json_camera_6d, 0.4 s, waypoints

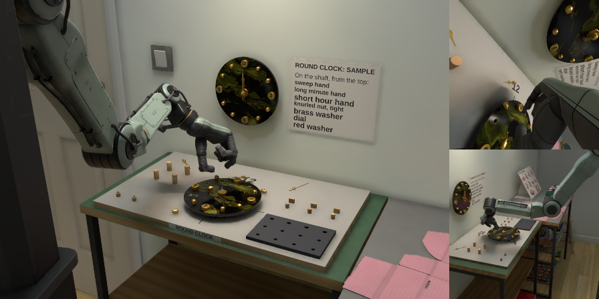R -7 61 1395, 29 95 -11, 83 -19 52, 22, tips 22 25 129, 23 81 130, 8 52 90, -13 48 80. Base. Camera 1517, -2 -93 -38
{"arm": {"position": [-0.007, 0.061, 1.395], "rotation": [-0.478, 0.241, 0.845, 0.830, -0.190, 0.524], "gripper": 0.022, "thumb": [0.022, 0.025, 0.129], "index": [0.023, 0.081, 0.130], "middle": [0.008, 0.052, 0.090], "ring": [-0.013, 0.048, 0.080]}, "base": [0.000, 0.000, 0.000]}

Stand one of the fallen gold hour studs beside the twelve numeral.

{"arm": {"position": [-0.016, 0.058, 1.416], "rotation": [-0.348, 0.346, 0.871, 0.884, -0.188, 0.428], "gripper": 0.014, "thumb": [0.022, 0.032, 0.129], "index": [0.024, 0.078, 0.130], "middle": [0.008, 0.052, 0.089], "ring": [-0.013, 0.048, 0.080]}, "base": [0.000, 0.000, 0.000]}
